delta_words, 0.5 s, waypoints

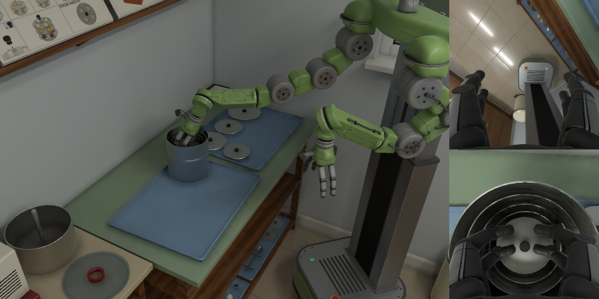R -165 1029 1563, -36 92 17, 42 0 91, 28, tips 19 -22 130, 18 22 131, -18 22 131, -18 -22 131. L 337 949 1212, 0 100 0, -27 0 96, 126, tips 18 74 147, 18 -74 147, -18 -74 147, -18 74 147. Base. Camera 1177, 0 56 83, 100 -1 0

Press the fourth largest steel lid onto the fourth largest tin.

R right 8 up 66 away 5 cw 1 open 1t500499500i500500500m500500500r500500500 L right 0 B500500500
